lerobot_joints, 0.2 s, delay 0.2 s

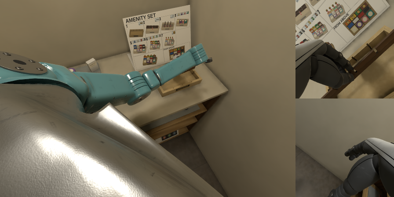R joints -42 30 -20 104 -44 -43 95, 139 -321 733, 0 -1 -100, 88 -48 0, 96, tips 15 -12 123, 21 106 124, 4 106 125. L joints 43 4 -24 63 -18 -94 79, 575 247 939, -2 0 -100, -45 -89 1, 0, tips 16 -39 124, 24 -53 125, 5 -52 125. Torso joints 429. Base. Head 40 58. Camera 86 44 1471, 40 34 -85, 65 -76 0
{"right_j1.pos": -42.5, "right_j2.pos": 30.4, "right_j3.pos": -20.1, "right_j4.pos": 103.7, "right_j5.pos": -43.6, "right_j6.pos": -43.1, "right_j7.pos": 95.4, "right_grip.pos": 100, "right_thumb_x.pos": 15.0, "right_thumb_y.pos": -12.0, "right_thumb_z.pos": 123.1, "right_index_x.pos": 21.2, "right_index_y.pos": 105.6, "right_index_z.pos": 124.2, "right_middle_x.pos": 4.1, "right_middle_y.pos": 106.3, "right_middle_z.pos": 125.3, "left_j1.pos": 43.3, "left_j2.pos": 3.5, "left_j3.pos": -24.3, "left_j4.pos": 62.8, "left_j5.pos": -18.0, "left_j6.pos": -94.5, "left_j7.pos": 78.5, "left_grip.pos": 0, "left_thumb_x.pos": 15.8, "left_thumb_y.pos": -39.1, "left_thumb_z.pos": 124.1, "left_index_x.pos": 24.0, "left_index_y.pos": -53.5, "left_index_z.pos": 125.1, "left_middle_x.pos": 5.5, "left_middle_y.pos": -52.4, "left_middle_z.pos": 125.2, "t1.pos": 429.2, "forward.pos": 0.0, "left.pos": 0.0, "turn_left.pos": 0.0, "pan.pos": 40.2, "tilt.pos": 58.2}

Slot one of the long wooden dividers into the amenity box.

{"right_j1.pos": -42.5, "right_j2.pos": 30.4, "right_j3.pos": -20.1, "right_j4.pos": 103.7, "right_j5.pos": -43.6, "right_j6.pos": -43.1, "right_j7.pos": 95.4, "right_grip.pos": 100, "right_thumb_x.pos": 15.0, "right_thumb_y.pos": -12.0, "right_thumb_z.pos": 123.1, "right_index_x.pos": 21.2, "right_index_y.pos": 105.6, "right_index_z.pos": 124.3, "right_middle_x.pos": 4.0, "right_middle_y.pos": 106.3, "right_middle_z.pos": 125.3, "left_j1.pos": 41.9, "left_j2.pos": 4.1, "left_j3.pos": -26.0, "left_j4.pos": 62.7, "left_j5.pos": -18.7, "left_j6.pos": -91.5, "left_j7.pos": 77.3, "left_grip.pos": 0, "left_thumb_x.pos": 18.1, "left_thumb_y.pos": -54.2, "left_thumb_z.pos": 118.7, "left_index_x.pos": 21.5, "left_index_y.pos": -45.5, "left_index_z.pos": 122.1, "left_middle_x.pos": 5.2, "left_middle_y.pos": -44.3, "left_middle_z.pos": 121.1, "t1.pos": 429.2, "forward.pos": 0.0, "left.pos": -0.1, "turn_left.pos": 0.0, "pan.pos": 40.1, "tilt.pos": 58.2}
